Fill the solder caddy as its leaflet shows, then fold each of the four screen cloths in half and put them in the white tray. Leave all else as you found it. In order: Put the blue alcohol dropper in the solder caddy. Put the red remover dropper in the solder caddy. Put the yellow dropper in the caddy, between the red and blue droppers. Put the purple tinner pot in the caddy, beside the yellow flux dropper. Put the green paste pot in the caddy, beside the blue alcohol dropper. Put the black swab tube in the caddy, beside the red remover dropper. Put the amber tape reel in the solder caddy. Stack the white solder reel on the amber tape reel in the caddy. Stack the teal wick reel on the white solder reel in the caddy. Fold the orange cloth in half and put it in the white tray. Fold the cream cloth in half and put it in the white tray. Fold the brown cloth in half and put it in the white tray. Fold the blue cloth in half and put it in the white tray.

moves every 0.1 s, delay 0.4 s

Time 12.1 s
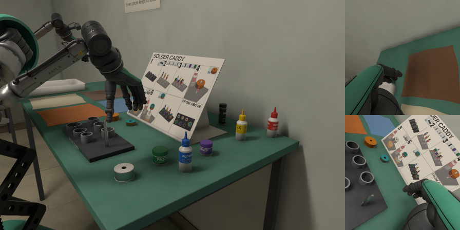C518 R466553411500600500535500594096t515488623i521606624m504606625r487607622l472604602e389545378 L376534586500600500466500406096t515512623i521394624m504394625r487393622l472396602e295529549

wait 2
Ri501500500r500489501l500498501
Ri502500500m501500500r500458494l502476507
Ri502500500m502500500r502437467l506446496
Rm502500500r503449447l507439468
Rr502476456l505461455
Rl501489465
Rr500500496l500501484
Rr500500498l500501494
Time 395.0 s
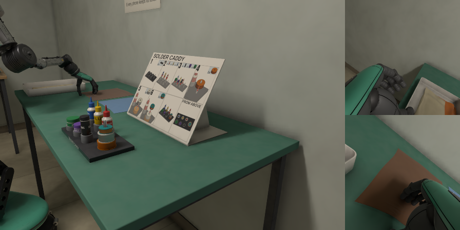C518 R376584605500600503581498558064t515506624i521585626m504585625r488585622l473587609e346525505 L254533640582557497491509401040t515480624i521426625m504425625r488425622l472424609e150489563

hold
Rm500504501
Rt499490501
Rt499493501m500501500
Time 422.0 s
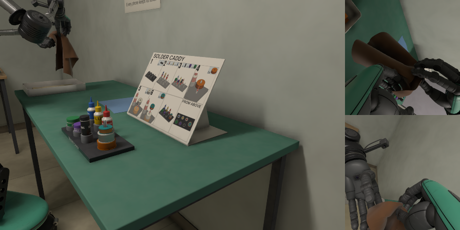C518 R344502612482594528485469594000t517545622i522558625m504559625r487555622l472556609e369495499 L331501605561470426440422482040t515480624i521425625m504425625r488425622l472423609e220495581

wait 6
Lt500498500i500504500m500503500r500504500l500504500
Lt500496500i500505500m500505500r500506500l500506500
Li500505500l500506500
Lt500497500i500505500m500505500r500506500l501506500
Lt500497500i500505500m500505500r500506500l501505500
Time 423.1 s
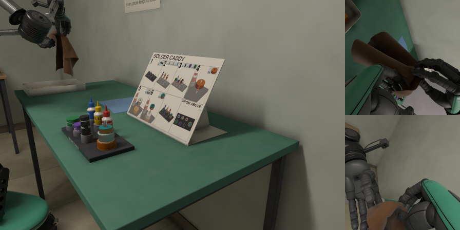C518 R344502612482594528485469594000t517545622i522558625m504559625r487555622l472556609e369495499 L331501605561470426440422482040t515480624i521425625m504425625r488425622l472423609e220495581

Li500505500r500506500l500505500
Lt499497500i500506500m500505500r500506500l500505500
Lt499497500i500506500m500505500r500506500l500505500
Lt500497500i500506500m500505500r500506500l500505500
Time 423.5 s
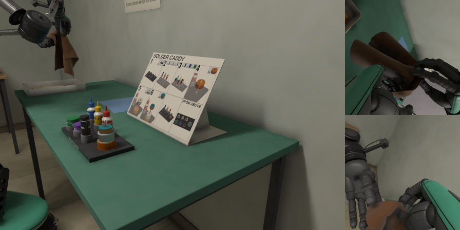C518 R344502612482594528485469594000t517545622i522558625m504559625r487555622l472556609e369495499 L331501605561470426440422482031t515477624i521431625m504431625r488431622l472430609e220495581

Lt500496500i500506500m500505500r500506500l500504500
Lt500496500i500506500m500505500r500506500l500505500
Lt500496500i500506499m500505500r500506499l500505500
Lt500496500i500506499m500505500r500506499l500505500
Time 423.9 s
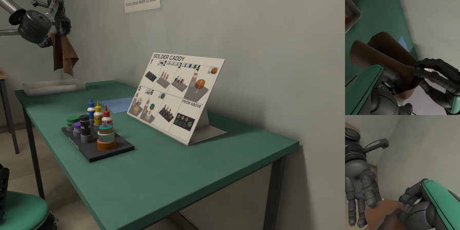C518 R344502612482594528485469594000t517545622i522558625m504559625r487555622l472556609e369495499 L331501605561470426440422482020t515473624i521439626m504438625r488440622l473437609e220495581

Lt500496500i500506499m500505500r500506500l500505500
Lt500496500i500504500m500505500l500505500
Lt500495500i500504499m500505500l500505500
Lt500494500i500504499m500505500l500504500
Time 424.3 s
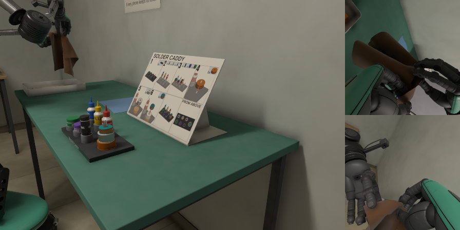C518 R344502612482594528485469594000t517545622i522558625m504559625r487555622l472556609e369495499 L331501605561470426440422482009t515468624i521446625m504444625r488448622l472443609e220495581

Lt500493500m500505500
Lt501492500
Lt501491500
Lt501492498i499503499
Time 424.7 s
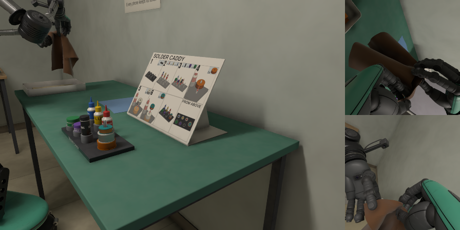C518 R344502612482594528485469594000t517545622i522558625m504559625r487555622l472556609e369495499 L331501605561471426440422482001t515466625i522450625m504450625r488453622l472449609e220495581

Lt502480492i498511496m501505497
Lt503468485i497518492m501509495
Lt505461479i497523489m501511493
hold
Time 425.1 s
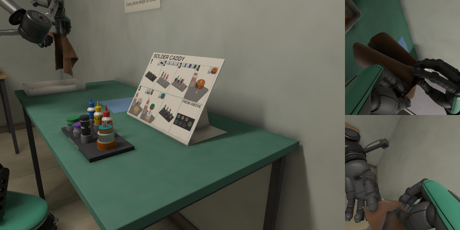C518 R344502612482594528485469594000t517545622i522558625m504559625r487555622l472556609e369495499 L331501605561471426440422482000t515463626i522449626m504452626r488453622l472451609e220495581

Lm501510494
R500501500 Lt505463480
hold
hold
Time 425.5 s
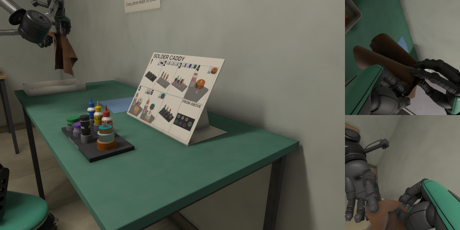C518 R344502612481594528485469594000t517545621i522558625m504560625r487555622l472556609e369495499 L331501606561471426440422481000t515461625i522449626m504453626r488453622l472451609e220495581

hold
hold
hold
hold
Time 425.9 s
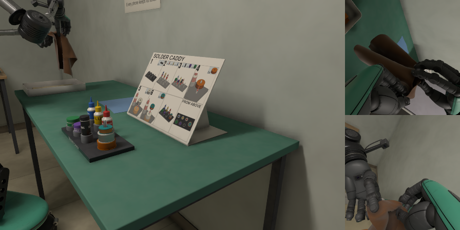C518 R344502612481594528485469594000t517545621i522558625m504560625r487555622l472556609e369495499 L331501606561471426440422481000t515460625i521449626m504453625r488453622l472451609e220495581

hold
hold
hold
hold
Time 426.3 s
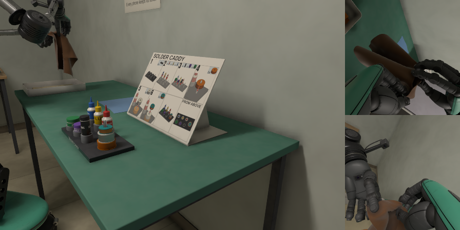C518 R344502612481594528485469594000t517545621i522558625m504560625r487555622l472556609e369495499 L331501606561471426440422481000t515460625i521449626m504453625r488453622l472451609e220495581

hold
hold
hold
hold
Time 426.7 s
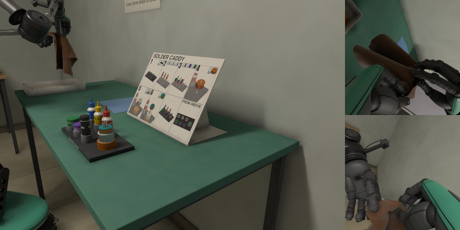C518 R344502612481594528485469594000t517545621i522558625m504560625r487555622l472556609e369495499 L331501606561471426440422481000t515460625i521449626m504453625r488453622l472451609e220495581

hold
hold
hold
hold
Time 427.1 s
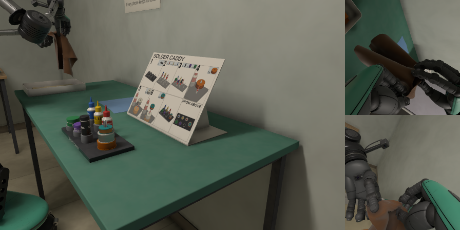C518 R344502612481594528485469594000t517545621i522558625m504560625r487555622l472556609e369495499 L331501606561471426440422481000t515460625i521449626m504453625r488453622l472451609e220495581

hold
hold
hold
hold
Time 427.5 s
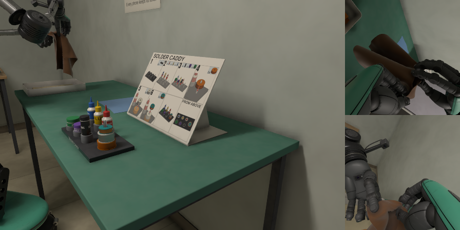C518 R344502612481594528485469594000t517545621i522558625m504560625r487555622l472556609e369495499 L331501606561471426440422481000t515460625i521449626m504453625r488453622l472451609e220495581

hold
hold
hold
hold
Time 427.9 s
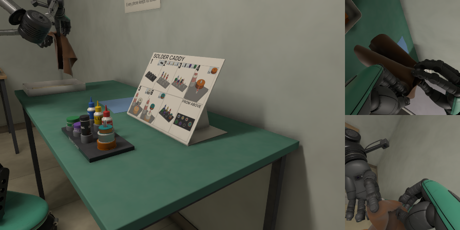C518 R344502612481594528485469594000t517545621i522558625m504560625r487555622l472556609e369495499 L331501606561471426440422481000t515460625i521449626m504453625r488453622l472451609e220495581

hold
hold
hold
hold
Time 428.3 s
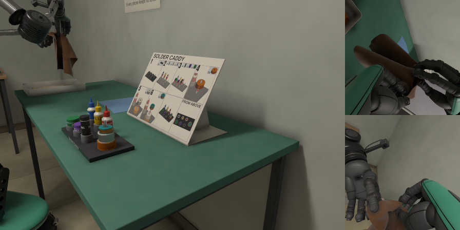C518 R344502612481594528485469594000t517545621i522558625m504560625r487555622l472556609e369495499 L331501606561471426440422481000t515460625i521449626m504453625r488453622l472451609e220495581

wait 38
R500497501 L500496499
R500495500t501519491i498486495m500493497r500501500l500501500 L500493499
R500494500t499502499i498496499m500499499r500505500l500506500 L500492499
R501494500t498490502i499501500m500501500r500506500l500507500 L500492499
R501494500t498482503i500509501m500508501r500511500l500509500 L500492499
R500494500t498486503i500505501m500503501r500503500l500503500 L500493499
R499493500t499488501i500507500m500506500r500506500l500506500 L500494500
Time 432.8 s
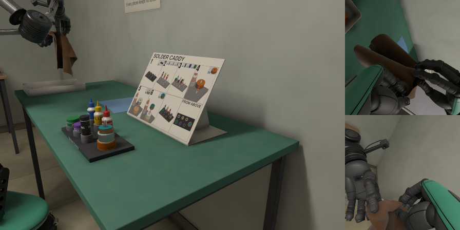C518 R344501612481594528485469594000t517545622i522558625m504560625r487556622l472557609e370495500 L331500606561471426440422481000t515460625i521449626m504453625r488453622l472451609e220495582

R500493500t500498500i500501500m500501500r500501500l500502500 L500493500
R500493500t500494500i500506500m500506500r500507500l500508500 L500493500
R500494500t500493500i500509500m500508500r500509500l500509500 L500493499
Ri500508500 L499496500
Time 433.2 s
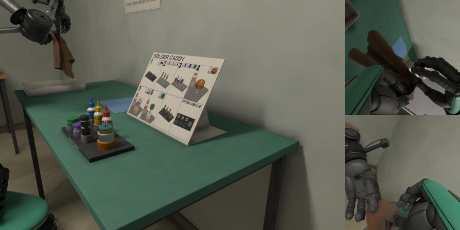C518 R344498612482594528485469594020t515529625i521564626m504565626r487564622l472565609e370494501 L331497605561471426440422482000t514458624i521449626m504453625r488453622l472451609e220494582

hold
R500499500
hold
hold
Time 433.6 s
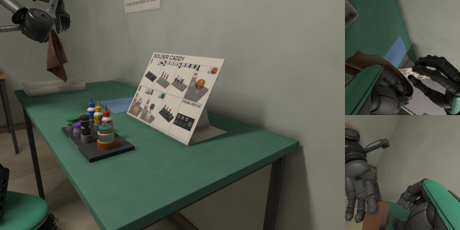C518 R344496612482594528485469594031t515524625i521570625m504570626r487571622l472573609e371493501 L331495605561471426440422481000t513458624i521450626m504453626r488453622l472451609e219494583

hold
hold
hold
hold
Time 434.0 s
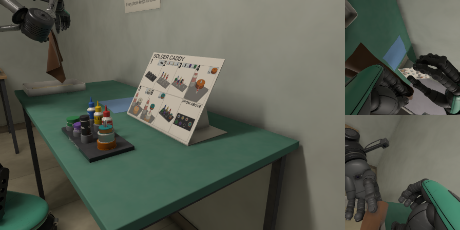C518 R344495612482594528485469594039t515520624i521574625m504574625r487575622l472576609e371493501 L331494605561471426440422481000t513458624i521450626m504453626r488453622l472451609e219494583

hold
hold
hold
hold
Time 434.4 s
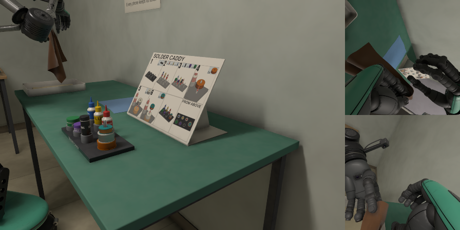C518 R344495612482594528485469594039t515520624i521574625m504574625r487575622l472576609e371493501 L331494605561471426440422482000t513458624i521450626m504453626r488453622l472451609e219494583

hold
hold
hold
hold
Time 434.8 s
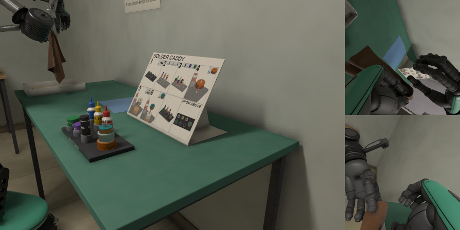C518 R344495612482594528485469594039t515520624i521574625m504574625r487575622l472576609e371493501 L331494605561470426440422482000t513458624i521450626m504453626r488453622l472451609e219494583

hold
hold
hold
hold
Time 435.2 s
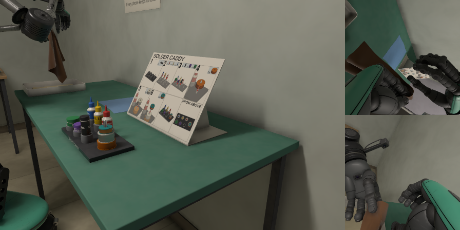C518 R344495612482594528485469594039t515520624i521574625m504574625r487575622l472576609e371493501 L331494605561470426440422482000t513458624i521450626m504453626r488453622l472451609e219494583

hold
hold
hold
hold
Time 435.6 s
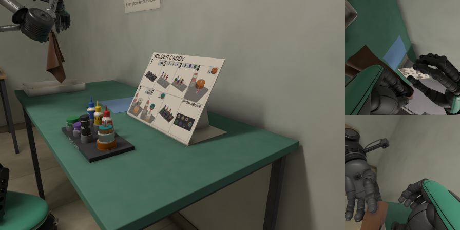C518 R344495612482594528485469594039t515520624i521574625m504574625r487575622l472576609e371493501 L331494605561470426440422482000t513458624i521450626m504453626r488453622l472451609e219494583

hold
hold
hold
hold
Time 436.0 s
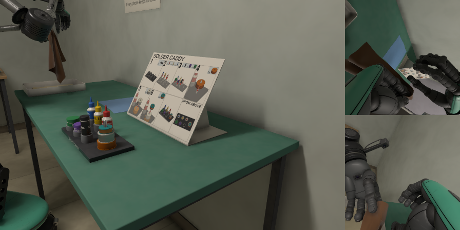C518 R344495612482594528485469594039t515520624i521574625m504574625r487575622l472576609e371493501 L331494605561470426440422482000t513458624i521450626m504453626r488453622l472451609e219494583

hold
hold
hold
hold
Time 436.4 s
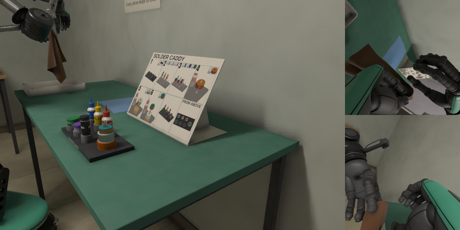C518 R344495612482594528485469594039t515520624i521574625m504574625r487575622l472576609e371493501 L331494605561471426440422482000t513458624i521450626m504453626r488453622l472451609e219494583

hold
hold
hold
hold
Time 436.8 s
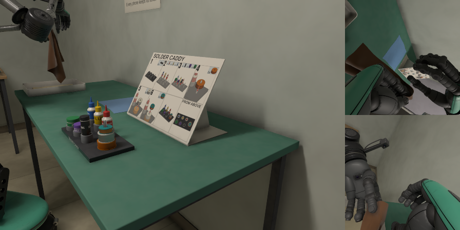C518 R344495612482594528485469594039t515520624i521574625m504574625r487575622l472576609e371493501 L331494605561471426440422482000t513458624i521450626m504453626r488453622l472451609e219494583

hold
hold
hold
hold
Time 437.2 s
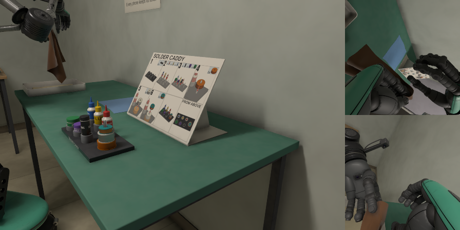C518 R344495612482594528485469594039t515520624i521574625m504574625r487575622l472576609e371493501 L331494605561470426440422482000t513458624i521450626m504453626r488453622l472451609e219494583

hold
hold
hold
hold
